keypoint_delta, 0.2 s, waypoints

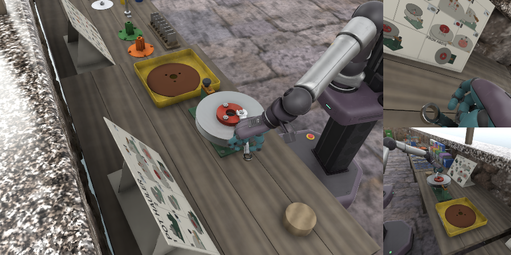R 172 772 621, -3 100 1, -100 -3 4, 15, tips 17 25 106, 17 68 107, 6 43 74, -10 40 66, -21 39 60. Base. Camera 1674, 1 73 68, 100 -1 0

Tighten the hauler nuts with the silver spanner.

R473501502496500497506500507t500501500i500500500m500500500r500500500l501500499 B500500500
